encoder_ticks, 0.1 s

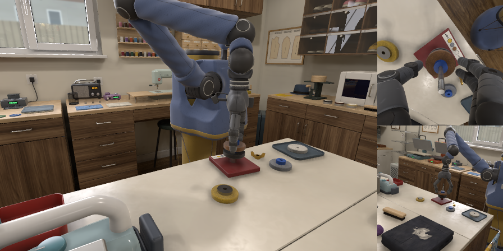R joints -3 128 3 123 -67 31 12, 529 -547 976, 0 0 -100, -49 87 0, 79, tips 0 -52 176, 15 50 178, -15 50 178. Torso joints 495. Base. Camera 920 -1145 1242, -69 67 -29, 69 72 1
2017,3510,2085,3445,1286,2404,2182,79,0,-52,176,15,50,178,-15,50,178,495,0,0,2048

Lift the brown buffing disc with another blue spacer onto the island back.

2018,3507,2084,3448,1287,2399,2183,80,0,-53,176,15,50,178,-15,50,178,495,0,0,2048
